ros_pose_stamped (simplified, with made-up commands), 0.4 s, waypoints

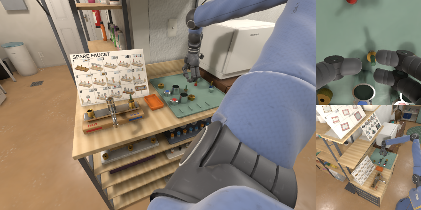R 397 -885 89, 0 0 -100, -83 56 0, 16, tips 0 -20 158, 15 19 160, -15 19 160. Base. Head -56 37. Camera 100 -80 520, 44 -66 -61, -83 -56 0
pose: {position: {x: 0.3966, y: -0.8855, z: 0.0893}, orientation: {x: -0.467, y: 0.884, z: 0.001, w: 0.003}}
gripper: {position: 0.0165}
thumb: {thumb_x: 0.0000, thumb_y: -0.0203, thumb_z: 0.1584}
index: {index_x: 0.0152, index_y: 0.0187, index_z: 0.1600}
middle: {middle_x: -0.0152, middle_y: 0.0185, middle_z: 0.1600}
base: {forward: 0.0000, left: 0.0000, turn_left: 0.000}
head: {pan: -0.979, tilt: 0.650}

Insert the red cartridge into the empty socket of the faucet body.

pose: {position: {x: 0.3813, y: -0.9679, z: 0.0795}, orientation: {x: -0.465, y: 0.885, z: 0.003, w: 0.002}}
gripper: {position: 0.0166}
thumb: {thumb_x: 0.0000, thumb_y: -0.0210, thumb_z: 0.1586}
index: {index_x: 0.0152, index_y: 0.0188, index_z: 0.1599}
middle: {middle_x: -0.0152, middle_y: 0.0189, middle_z: 0.1602}
